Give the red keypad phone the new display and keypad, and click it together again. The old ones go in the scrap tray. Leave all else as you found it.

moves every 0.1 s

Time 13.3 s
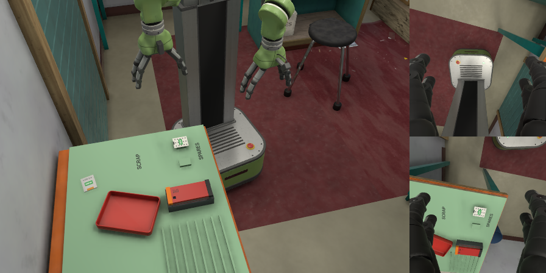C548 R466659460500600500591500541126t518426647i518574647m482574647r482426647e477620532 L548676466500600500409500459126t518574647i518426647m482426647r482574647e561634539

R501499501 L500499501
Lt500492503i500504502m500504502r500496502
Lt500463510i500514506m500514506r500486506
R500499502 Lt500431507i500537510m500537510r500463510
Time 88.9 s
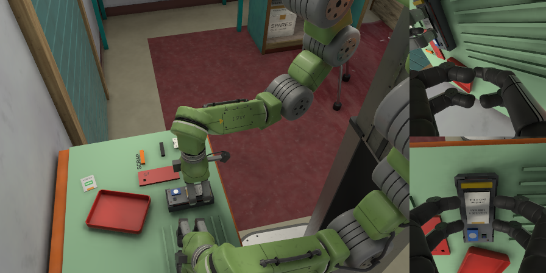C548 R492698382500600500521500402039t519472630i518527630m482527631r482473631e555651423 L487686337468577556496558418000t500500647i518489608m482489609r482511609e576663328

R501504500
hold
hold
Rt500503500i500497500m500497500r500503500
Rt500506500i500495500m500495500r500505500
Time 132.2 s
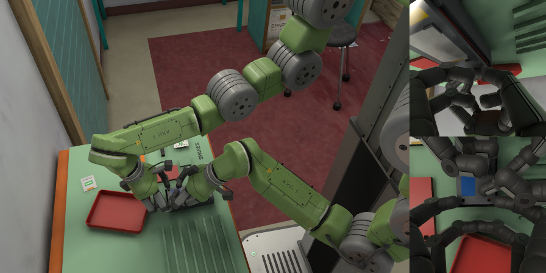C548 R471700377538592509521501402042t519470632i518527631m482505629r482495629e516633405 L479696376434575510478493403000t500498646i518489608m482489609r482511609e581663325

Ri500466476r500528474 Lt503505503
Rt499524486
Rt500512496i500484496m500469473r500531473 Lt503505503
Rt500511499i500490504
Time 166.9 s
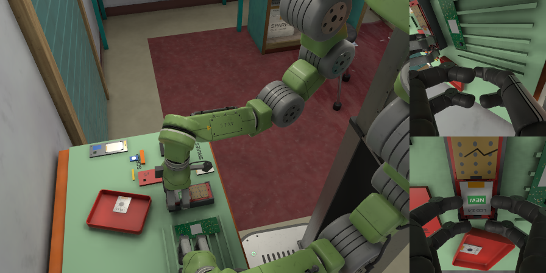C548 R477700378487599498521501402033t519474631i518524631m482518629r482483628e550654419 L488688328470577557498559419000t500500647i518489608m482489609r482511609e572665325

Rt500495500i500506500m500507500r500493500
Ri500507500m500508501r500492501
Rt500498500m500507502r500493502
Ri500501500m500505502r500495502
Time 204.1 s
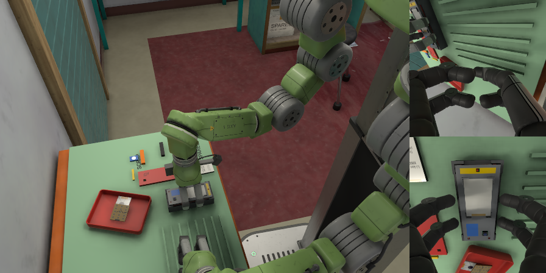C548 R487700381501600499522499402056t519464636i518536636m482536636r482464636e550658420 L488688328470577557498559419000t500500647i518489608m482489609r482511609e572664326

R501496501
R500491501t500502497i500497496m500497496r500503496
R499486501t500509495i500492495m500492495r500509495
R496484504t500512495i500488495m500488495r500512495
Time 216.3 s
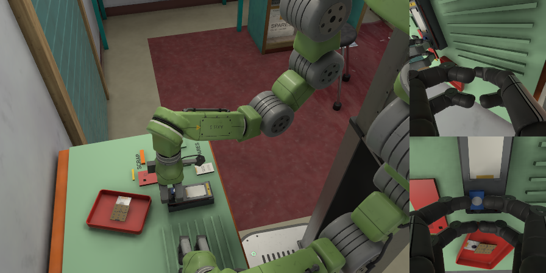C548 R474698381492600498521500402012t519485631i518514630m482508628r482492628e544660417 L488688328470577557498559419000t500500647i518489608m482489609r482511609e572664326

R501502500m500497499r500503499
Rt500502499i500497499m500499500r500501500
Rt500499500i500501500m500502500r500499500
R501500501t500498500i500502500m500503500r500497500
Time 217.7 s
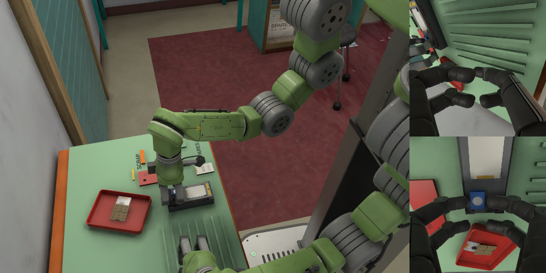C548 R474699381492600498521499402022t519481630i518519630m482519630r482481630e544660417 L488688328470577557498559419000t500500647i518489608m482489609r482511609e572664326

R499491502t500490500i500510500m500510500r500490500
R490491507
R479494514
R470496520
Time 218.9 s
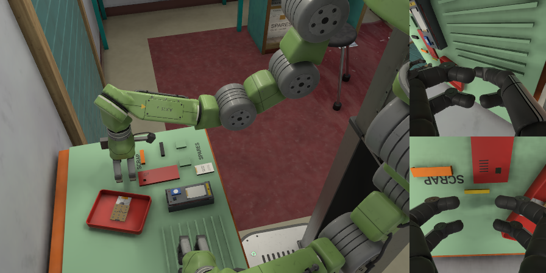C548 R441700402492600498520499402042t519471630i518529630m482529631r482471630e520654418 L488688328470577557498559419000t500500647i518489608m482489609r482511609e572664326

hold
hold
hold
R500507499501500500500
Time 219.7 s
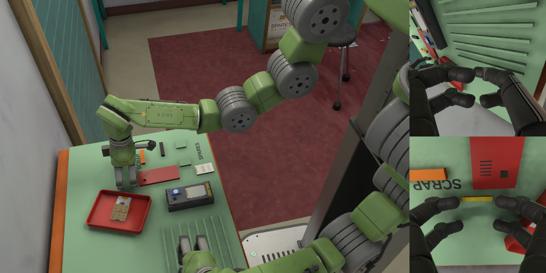C548 R440706401492600499520500402042t519471630i518529630m482529631r482471630e520656417 L488688328470577557498559419000t500500647i518489608m482489609r482511609e572664326

hold
hold
Rt500504500i500497500m500497500r500502500
Rt500506500i500495500m500495500r500505500
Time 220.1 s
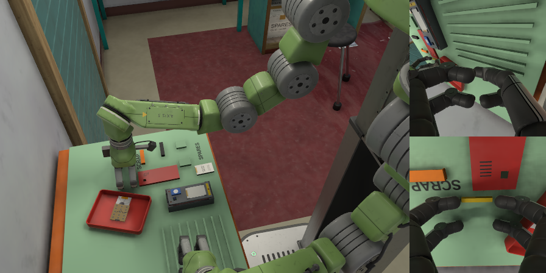C548 R441707401492600499520500402039t519473631i518528630m482527631r482472630e521657417 L488688328470577557498559419000t500500647i518489608m482489609r482511609e572664326

hold
Rt500503500i500495500m500495500r500505500
Rt500498500i500499500m500499500r500501500
Rt500500499i500496499m500497499r500503499
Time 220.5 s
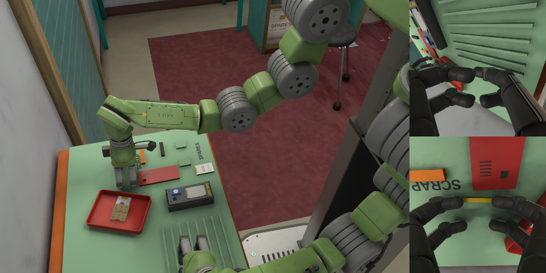C548 R441706401492600499520500402034t519475631i518525631m482523630r482477630e520657417 L488688328470577557498559419000t500500647i518489608m482489609r482511609e572664326

Rt500501498i500495498m500497498r500503498
Rt500504498i500494498m500495498r500505498
Ri500494498m500496499r500504499
Rt500505499
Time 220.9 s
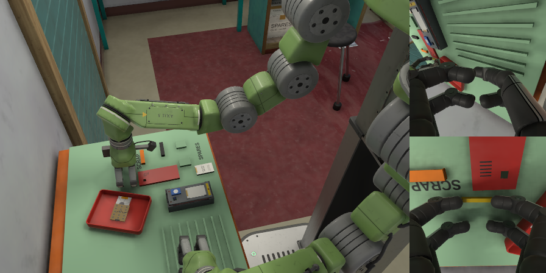C548 R441707401492600499520500402034t519474630i518524630m482518629r482482628e521657417 L488688328470577557498559419000t500500647i518489608m482489609r482511609e572664326

Rm500498500
R501498501
R501493501i500493498
R501486500
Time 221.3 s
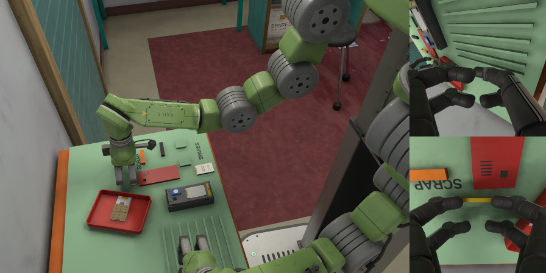C548 R441705401492600498520500402033t519475631i518524631m482517629r482482628e520656418 L488688328470577557498559419000t500500647i518489608m482489609r482511609e572664326

R502474499
R506466498
R520471494e511491499 Le499501500
R535482489
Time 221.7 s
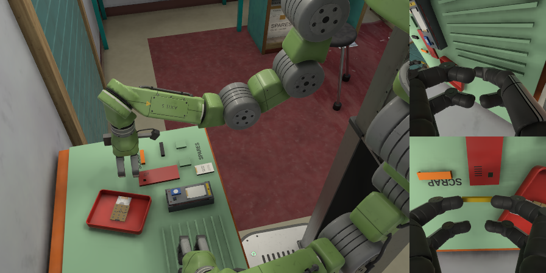C548 R446693399491600498520500402033t519475631i518524631m482517629r482482628e522653417 L488688328470577557498559419000t500500647i518489608m482489609r482511609e572664326

R543491486
R547497484
R548500484
R548501484
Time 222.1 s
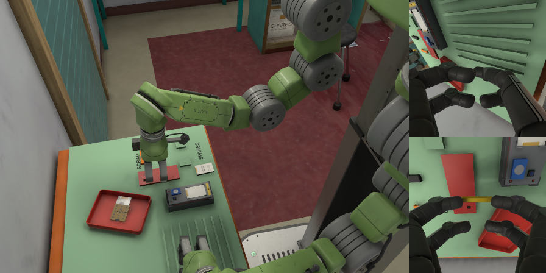C548 R466691392491600499520500402033t519475631i518524631m482517629r482482628e538656418 L488688328470577557498559419000t500500647i518489608m482489609r482511609e572664326

R548501485
R548500485
R548500484500499499500
R546501485
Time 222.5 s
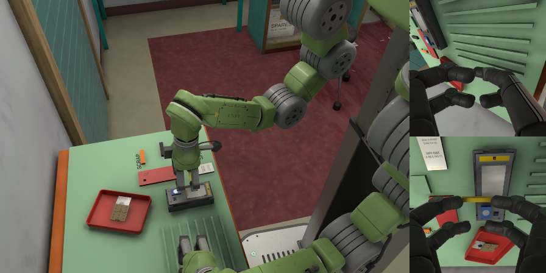C548 R487691385491600499521501402033t519475631i518524631m482517629r482482628e553658421 L488688328470577557498559419000t500500647i518489608m482489609r482511609e572664326

R537503488
R526504492
R514504496
hold
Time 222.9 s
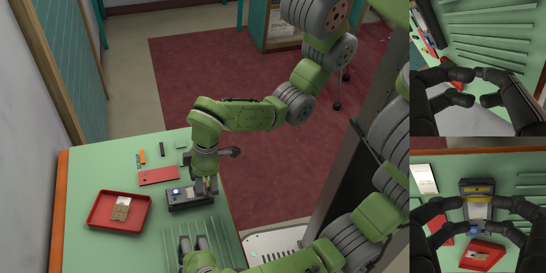C548 R496692382491600499521501402033t519475631i518524631m482517629r482482628e559659425 L488688328470577557498559419000t500500647i518489608m482489609r482511609e572664326

hold
hold
R502507500500499499500
R502514500500498498500
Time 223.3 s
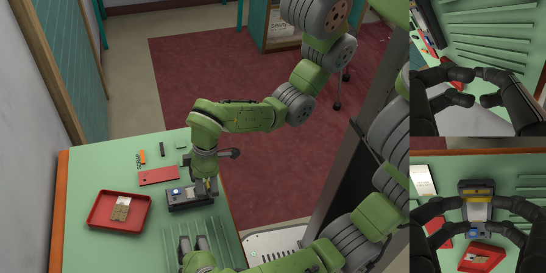C548 R496695382493600499522500402033t519475631i518524631m482517629r482482628e559660425 L488688328470577557498559419000t500500647i518489608m482489609r482511609e572664326

R501514501500498499500
R501509501
R501504501
hold
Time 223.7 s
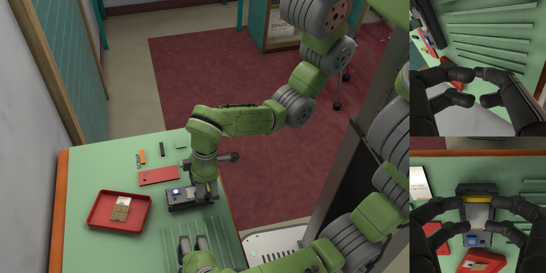C548 R496698382493600499523500403033t519475631i518524631m482517629r482482628e560662425 L488688328470577557498559419000t500500647i518489608m482489609r482511609e572664326

hold
R501502500
R501504500
R501506501
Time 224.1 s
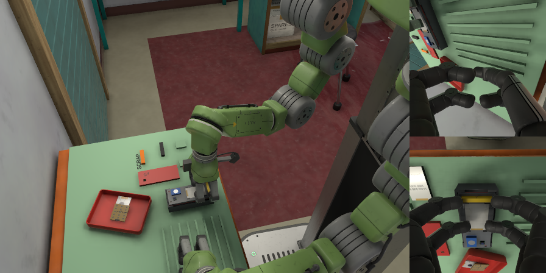C548 R496699382493600498523500403033t519474630i518524630m482517629r482482628e560662425 L488688328470577557498559419000t500500647i518489608m482489609r482511609e572664326

R501508501
R501509501
R501510501
hold
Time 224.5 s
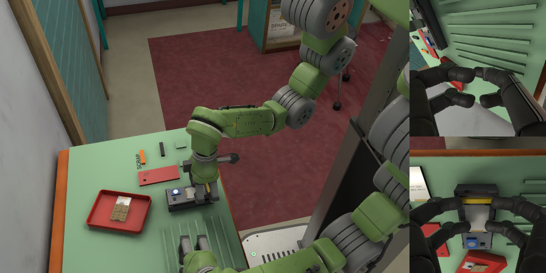C548 R496699382493600498523500403034t519474629i518524628m482517629r482482628e560662425 L489688328470577557498559419000t500500647i518489608m482489609r482511609e572664326

hold
R502505501
R502501501
R501498501
R501496501
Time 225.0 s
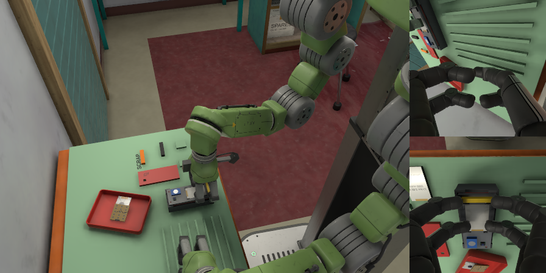C548 R496699382494600499523500403033t519475631i518524630m482517629r482482628e559662425 L488688328470577557498559419000t500500647i518489608m482489609r482511609e572664326

R501496501
R502497500
R502498500
hold
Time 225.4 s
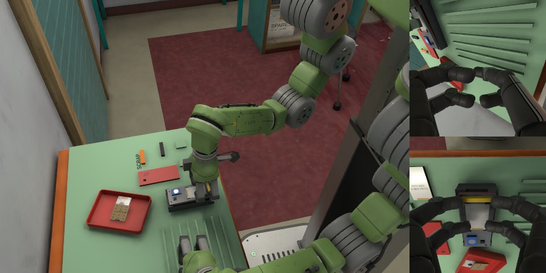C548 R496698382493600499523500403033t519475631i518524631m482517629r482482628e560662425 L488688328470577557498559419000t500500647i518489608m482489609r482511609e572664326

hold
hold
R501501501i500493497
R501502501t500503499i500494498
R501502500t500501499i500498499
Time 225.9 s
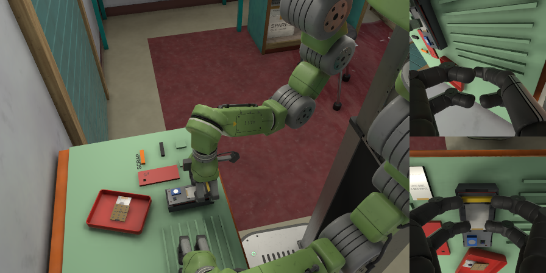C548 R496698382493600498523500403033t519475631i518524631m482517629r482482628e560662425 L488688328470577557498559419000t500500647i518489608m482489609r482511609e572664326

Rt500499500i500501500m500501500r500499500
Ri500502500m500502500r500498500
Rt500498500i500503500m500503500r500497500
Rt500495500i500506500m500508501r500492501
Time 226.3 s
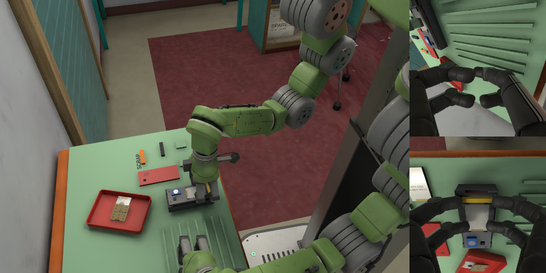C548 R496699382493600499523500403036t519474631i518525631m482519629r482481628e560662425 L488688328470577557498559419000t500500647i518489608m482489609r482511609e572664326

Rt500496500i500504500m500509501r500491501
Rt500498500i500502500m500508502r500493502
Rm500505501r500496501
Rt500501500r500498501
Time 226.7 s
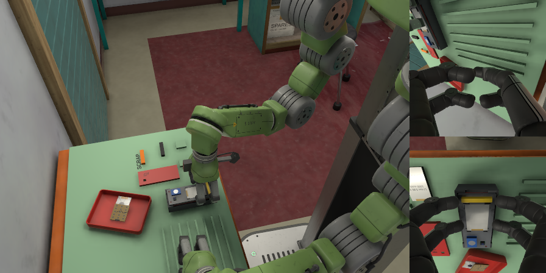C548 R496699382493600499523500403043t519470631i518529631m482528630r482472630e560662425 L488688328470577557498559419000t500500647i518489608m482489609r482511609e572664326

hold
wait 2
R501494501t500502500i500498500m500499500r500501500
R501489504
R502491518500500498500
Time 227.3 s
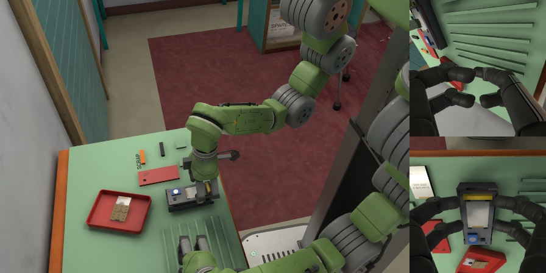C548 R496696383493600498523500403040t519472631i518528631m482528630r482472630e560661425 L488688328470577557498559419000t500500647i518489608m482489609r482511609e572664326

R503496535501500497500e514488508 Le500501500
R504499547501500496500e519487509 Le500502500
R504502549501500496500
R503511536
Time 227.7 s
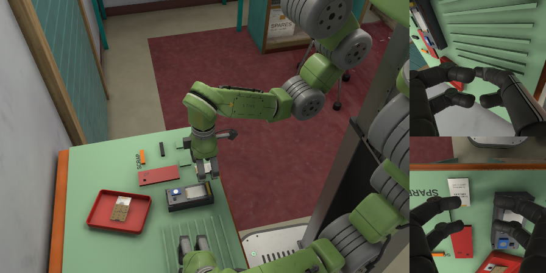C548 R497695398498600499523499403038t519473631i518527631m482528630r482472630e567656428 L488688328470577557498559419000t500500647i518489608m482489609r482511609e572664326

R502518520501500499500
R501513509
hold
R501500500501500500500
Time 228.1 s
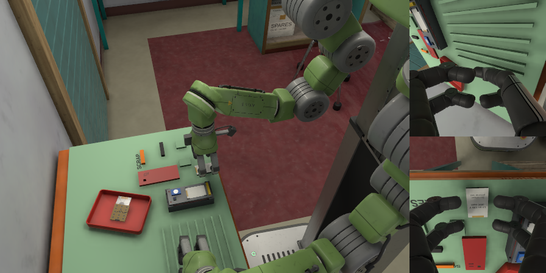C548 R498701407500600499523499403038t519473631i518527631m482528630r482472630e569658428 L488688328470577557498559419000t500500647i518489608m482489609r482511609e572665326

hold
hold
R501508501
R500515501
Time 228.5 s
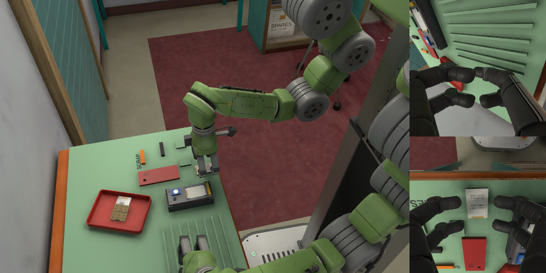C548 R498702407500600500523500403038t519473631i518527631m482528630r482472630e569659428 L488688328470577557498559419000t500500647i518489608m482489609r482511609e572664326

R500514500
R501509500
R501504500
hold
